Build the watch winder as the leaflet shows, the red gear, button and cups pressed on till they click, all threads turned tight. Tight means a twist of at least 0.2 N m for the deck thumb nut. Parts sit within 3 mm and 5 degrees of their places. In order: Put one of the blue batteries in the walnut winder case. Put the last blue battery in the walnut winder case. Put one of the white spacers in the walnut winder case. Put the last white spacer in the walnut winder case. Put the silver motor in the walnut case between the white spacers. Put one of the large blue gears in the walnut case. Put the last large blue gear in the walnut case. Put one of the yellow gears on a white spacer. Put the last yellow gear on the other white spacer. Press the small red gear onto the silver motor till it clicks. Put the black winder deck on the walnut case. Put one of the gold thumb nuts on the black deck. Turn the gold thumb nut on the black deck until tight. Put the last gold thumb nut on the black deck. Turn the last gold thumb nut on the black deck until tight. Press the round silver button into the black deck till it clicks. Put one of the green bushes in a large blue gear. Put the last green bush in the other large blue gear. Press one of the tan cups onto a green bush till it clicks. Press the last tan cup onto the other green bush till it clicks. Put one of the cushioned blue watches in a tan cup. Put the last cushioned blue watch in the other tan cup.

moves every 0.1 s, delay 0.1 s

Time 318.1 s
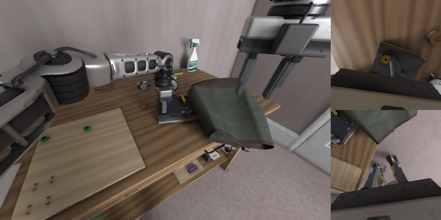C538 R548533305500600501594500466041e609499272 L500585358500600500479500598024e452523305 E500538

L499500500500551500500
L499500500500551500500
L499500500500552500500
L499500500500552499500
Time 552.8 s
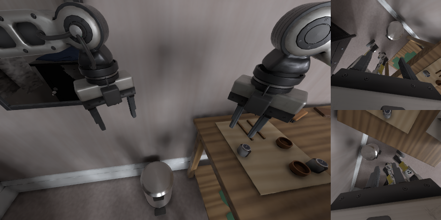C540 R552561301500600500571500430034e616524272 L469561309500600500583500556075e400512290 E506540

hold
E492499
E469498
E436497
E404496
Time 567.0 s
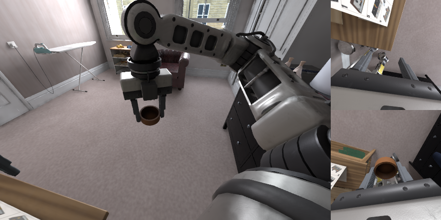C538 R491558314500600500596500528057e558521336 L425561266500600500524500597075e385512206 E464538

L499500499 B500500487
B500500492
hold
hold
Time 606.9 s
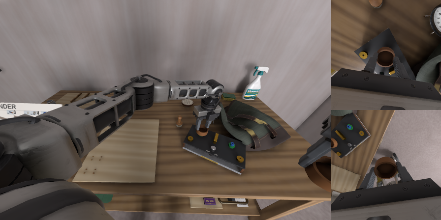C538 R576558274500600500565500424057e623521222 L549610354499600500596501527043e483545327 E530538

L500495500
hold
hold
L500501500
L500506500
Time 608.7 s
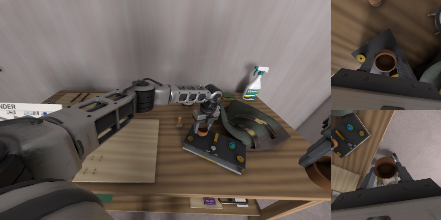C538 R576558274500600500565500424057e623521222 L548615353499600500596501527056e483547326 E530538

hold
hold
L500501500
L500504500500500500510
hold
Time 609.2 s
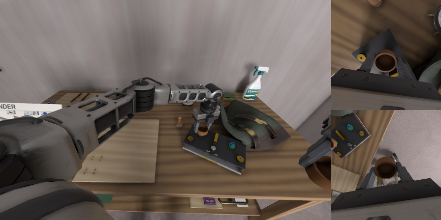C538 R576558274500600500565500424057e623521222 L548614353499600500596501527056e483547326 E530538

hold
hold
L500499500
L500493500
R500501501 L499485500
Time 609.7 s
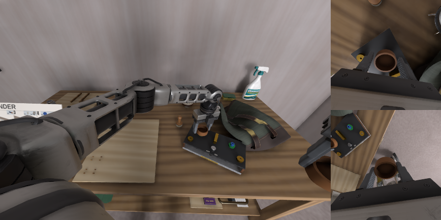C538 R576558274500600500565500424057e623521222 L548615353499600500596501527066e483547326 E530538

R500504506500502500500 L497475498
R501509513500504501500 L493468494
R502516524499508502500 L484466485500501500500
R502523535499511503500 L474467478500502500500e464479512
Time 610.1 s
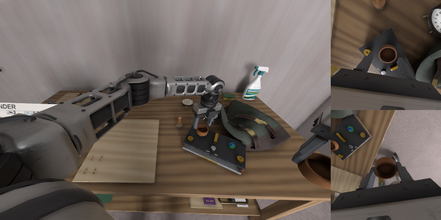C538 R576560278499600500561501421057e622522224 L546603351500600500596500527066e480542328 E530538

R502528540499513503500 L469469474500502500500e461480510
R503529542500514503500 L467469472499502500497
R504529543500514503500 L468469471499502500497
R503529543500514504500 L468469472500502500500
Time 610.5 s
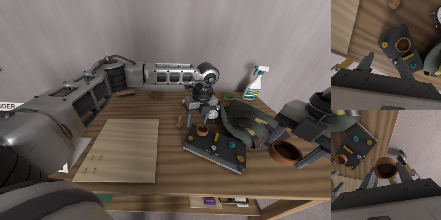C538 R577572295494600498545501411057e619527234 L533589340500600501597500524063e463534332 E530538

R503529543499514504500e486512526 L468469472500502500500
R503529543499514503500e483511528 L468469472499502501500
R503529544500514503500e480512529 L468469472499502501500
R503530544500514503500 L468470472499502500500
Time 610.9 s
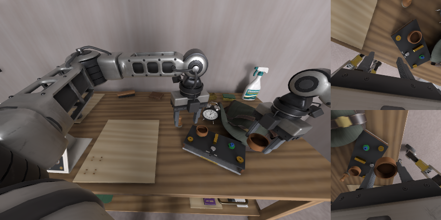C538 R579585313488599498525501403057e613533246 L520577328500600501598500521063e449528332 E530538

R503529543500515503500 L470469473499502500500
R503531540500515503500 L472471475499502501500
R502536531500511503500 L478479481
R502538521 L486487488499501500500
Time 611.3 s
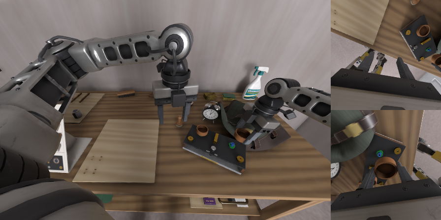C538 R580598330483599500504500400057e602540258 L507564317500600501598499518063e438523330 E530538

R501528510501502500500 L494493494
R500516503
R500508501
R500505501
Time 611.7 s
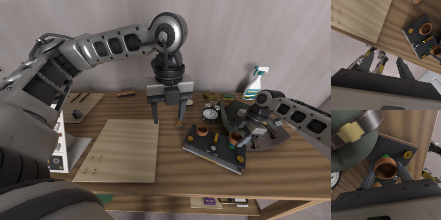C538 R580609334483598501501501400057e595546262 L505561315501600500598499518063e435522329 E530538

R500503500
hold
hold
R500500500
hold
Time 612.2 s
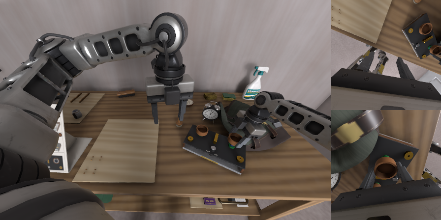C538 R580610334483598501501501400057e595547262 L505561315501600500598499518063e435522329 E530538

hold
R500503500
R500505500
R500506500
R500506500
R500506500
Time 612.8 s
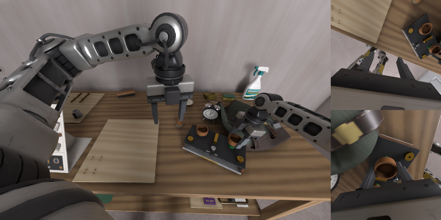C538 R580612334483598501501501400057e594548262 L505561315501600500598499518063e435522329 E530538

R500506500
hold
hold
hold
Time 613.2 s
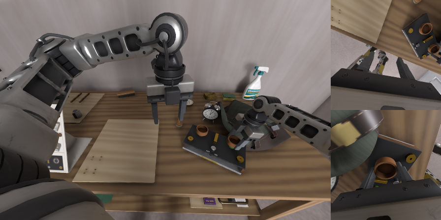C538 R580614334483598501501501400057e594549262 L505561315501600500598499518063e435522329 E530538

R500503500
R500506500
R499508500
R499510500
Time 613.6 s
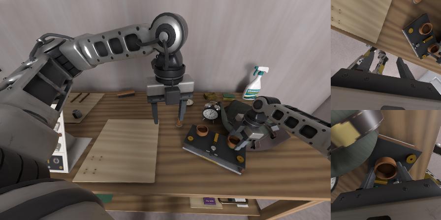C538 R580615334483598501501501400057e594549263 L505561315501600500598499518063e435522329 E530538

R499513500 L500501501
R499516500
hold
hold
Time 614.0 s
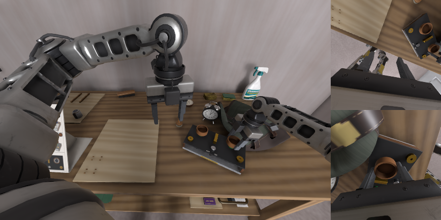C538 R581615335483599501501501400057e593550264 L505561315501600500598499518063e435522330 E530538

hold
R499511499
R500506499
R500500500e502496500
R500496500
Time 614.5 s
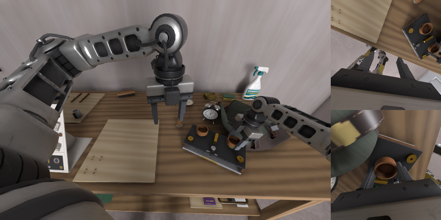C538 R580615335483599501501501400057e593550263 L505561315501600500598499518063e435522329 E530538

R500495500
hold
hold
hold
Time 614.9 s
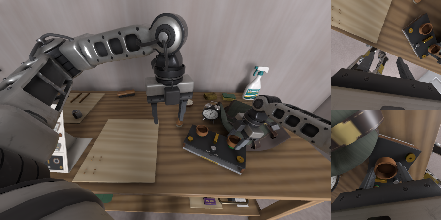C538 R580614334483598501501501400057e594548263 L504561315501600500598499518063e435522329 E530538

R500502500
R500505500500500500510
R500504500500500500509
hold
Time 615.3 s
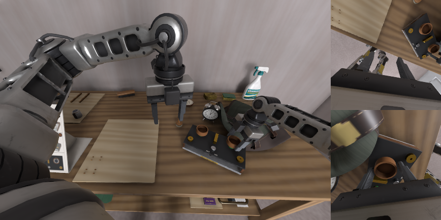C538 R580615334483598501501501400067e594549263 L505561315501600500598499518063e435522329 E530538

R500500500
R500499500
R500494500
R500488500
R500484500
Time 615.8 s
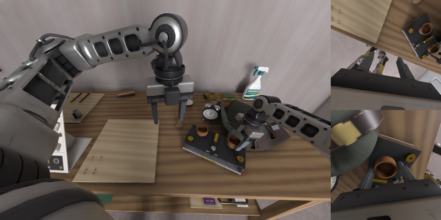C538 R580613334483598501501501400066e594548263 L505562315501600500598499518063e435522329 E530538

R500485500
R500491500
hold
hold
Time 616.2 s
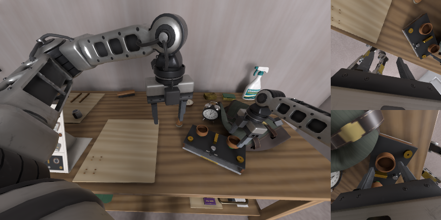C538 R580608334483598501501501400066e595546262 L505562315501600500598499518063e435522329 E530538

R500501500500500500477
hold
hold
hold
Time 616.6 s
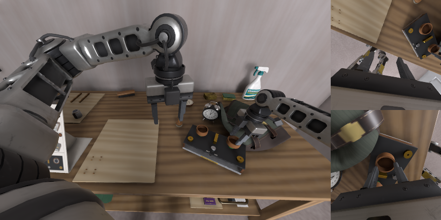C538 R580608334483598501501501400043e595546262 L505562315501600500598499518063e435522329 E530538

hold
R500504500
R500509500
R500511500
R499513500
R499517500
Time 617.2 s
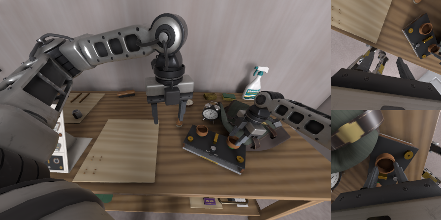C538 R580610335483598501501501400043e595547263 L505561315501600500598499518063e435522329 E530538

R499520499
R498520499
R498520500
hold
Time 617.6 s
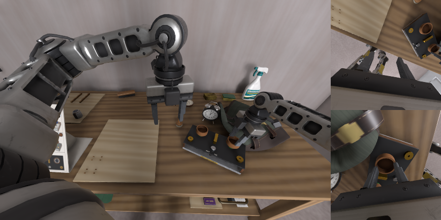C538 R581610335483599501501501400043e595547264 L505562315501600500598499518063e435522330 E530538

hold
R499514500
R499508500
R499502500
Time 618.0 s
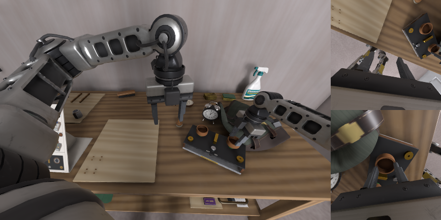C538 R581610335483599501501501400043e594547263 L505562315501600500598499518063e435522330 E530538

R500497500500499501523
R500496500
hold
hold
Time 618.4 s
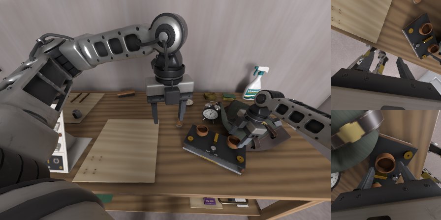C538 R580609334483598500502500400066e595547263 L504561315501600500598499518063e435522329 E530538

R500501500
R500507500
R500513500
R500515500
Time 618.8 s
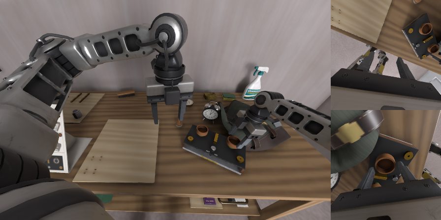C538 R580611334483598500502501400066e595547263 L505561315501600500598499518063e435522329 E530538

R500514500
R500509500
hold
hold
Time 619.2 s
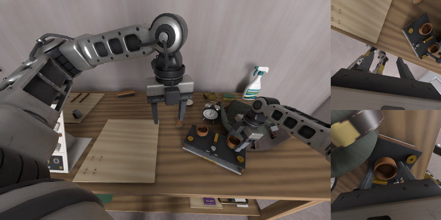C538 R580615334482598500502501400066e593550263 L505562315501600500598499518063e435522329 E530538

R500500500500500500460
R500500500500501500460
R500500500500501500460
R500500500500500500490
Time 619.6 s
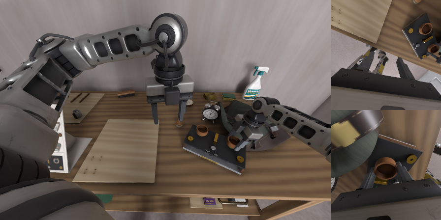C538 R580615334482598500501501400057e593550263 L505562315501600500598499518063e435522329 E530538

R500499500500500500490
R500497500500500500490
R500495500
R500496500
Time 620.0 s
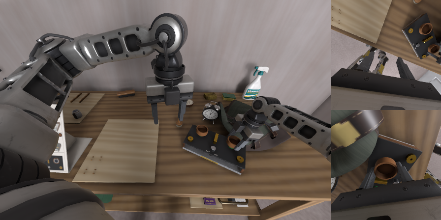C538 R580615334483598500501501400057e593550263 L504562315501600500598499518063e435522329 E530538

hold
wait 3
R500501500e500497501
R500503500500500500510
R500504500500500500509
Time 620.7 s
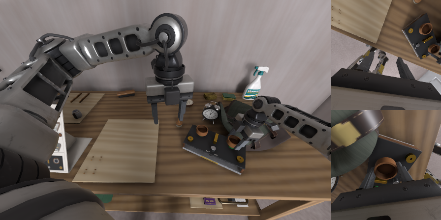C538 R580615334482598500501501400057e594549263 L504562315501600500598499518063e435522329 E530538

hold
hold
R500499500
R500492500
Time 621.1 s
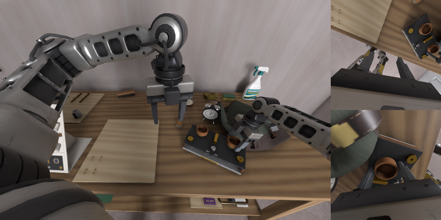C538 R580615334482598500501501400066e593549263 L505562315501600500598499518063e435522329 E530538

R500484499
R500474496500499500500
R499468490500498499500
R499466477500497498500
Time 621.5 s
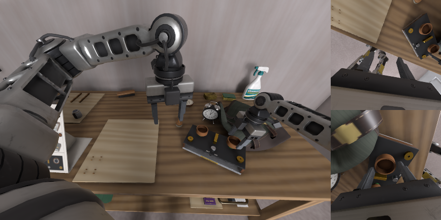C538 R580609334483598500502501400066e596546262 L505562315501600500598499518063e435522329 E530538

R498467464500494497500e533481472
R498468457500493497500e532479470
R497469456500493497500e528482468
R497469456500493497500
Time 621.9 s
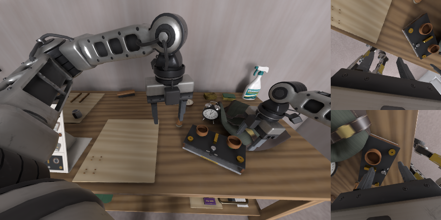C538 R579594320487599500509502400066e608538251 L504561315501600500598499518063e435522329 E530538

R497469457500493497500
R497470457499493497500
R497468457499493496497
R497468456499493496500
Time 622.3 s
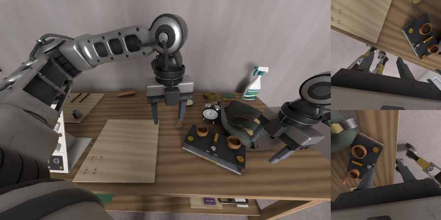C538 R578581302492600500520502402066e617532239 L505562315501600500598499518063e435522329 E530538

R497469457500493497500
R497470458500493497500
R498472461499493497500e506483476
R498479471499495498500e503486483
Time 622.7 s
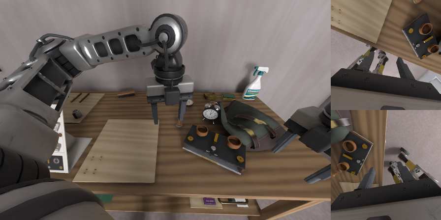C538 R577568283498600500530501404063e622526227 L504562315501600500598499518063e435522329 E530538

R499487483499497499500
R500494492
R500497497
R499499499
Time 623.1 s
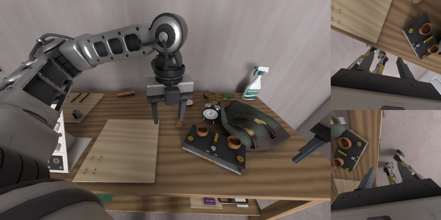C538 R577561275500600500534500406063e623522222 L504561315501600500598499518063e435522329 E530538

hold
R500500500
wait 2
B500500501
B500500504
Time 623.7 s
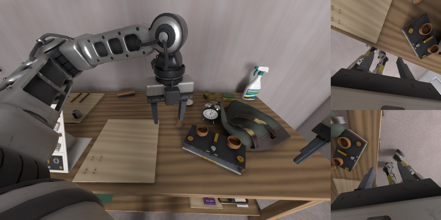C538 R577561274500600499534500406063e623522222 L505561315501600500598499518063e435522329 E530538

B500500509
B500500515
B500500520
B500500525
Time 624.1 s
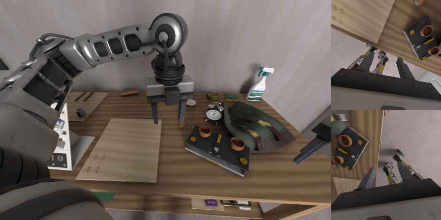C538 R577561274500600499534500406063e623522221 L504561315501600500598499518063e436522330 E530538

B500500530
R499500500 B500500534
L499500500 B500500539
B500500543
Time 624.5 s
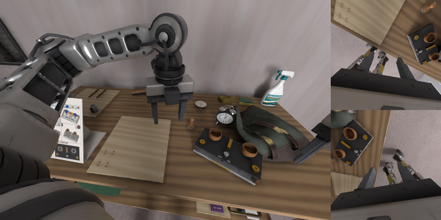C538 R576561274500600499534500406063e623522220 L504561315501600500598499518063e437522330 E530538

B500500548
B500500552
B500500556
R500500501 B500500560
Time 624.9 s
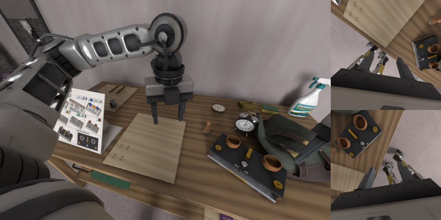C538 R576561274500600499534499406063e623522219 L504561315501600500598499518063e437522330 E530538

B500500563
B500500566
B500500570
B500500573
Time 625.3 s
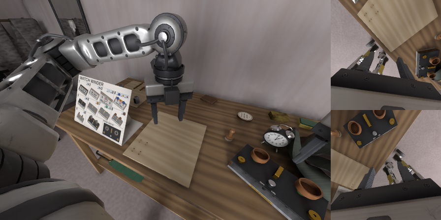C538 R576561275500600499534499406063e623522219 L504561315501600500598499518063e438522331 E530538

L499500500 B500500576
B500500578
B500500580
B500500582
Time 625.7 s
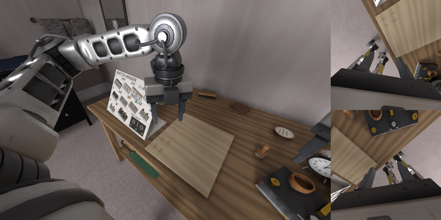C538 R576561275500600499534499406063e623522218 L504561315501600500598499518063e438522331 E530538

B500500584
B500500585
B500500586
B500500587
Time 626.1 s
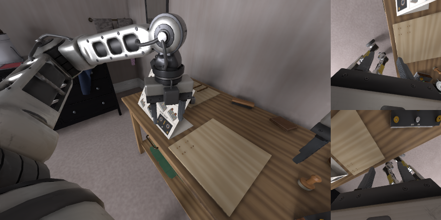C538 R576561275500600499534499406063e623522218 L504561315501600500598499518063e438522331 E530538

B500500587
B500500587
B500500587
B500500587
